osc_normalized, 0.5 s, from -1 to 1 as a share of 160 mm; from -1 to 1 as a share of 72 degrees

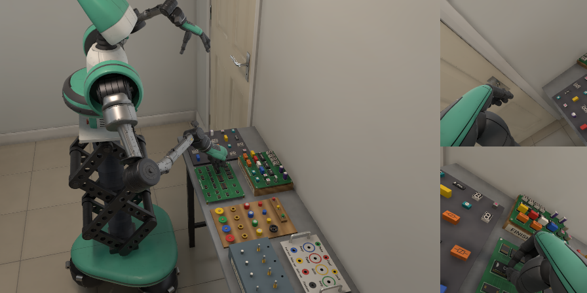R 408 -174 28, 0 10 -99, 100 -8 -1, 0, tips 15 40 122, 17 53 123, 6 45 63, -10 43 56, -22 42 51. L 400 201 390, 0 0 -100, -100 0 0, 96, tips 15 12 123, 21 -106 124, 4 -106 125, -13 -107 122, -28 -104 102. Base. Camera 30 -1479 1119, 23 77 -59, 96 -27 2

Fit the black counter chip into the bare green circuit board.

[0.000, 0.000, -0.029, 0.000, 0.000, 0.000, 1.00, 0.000, 0.000, 0.000, 0.000, 0.000, 0.000, 0.000, 0.000, 0.000, 0.000, 0.000, 0.000, 0.000, 0.000, 0.000, 0.000, 0.000, 0.000, 0.000, 0.000, 0.000, -1.00, 0.000, 0.000, 0.000, 0.000, 0.000, 0.000, 0.000, 0.000, 0.000, 0.000, 0.000, 0.000, 0.000, 0.000, 0.000, 0.000, 0.000, 0.000]
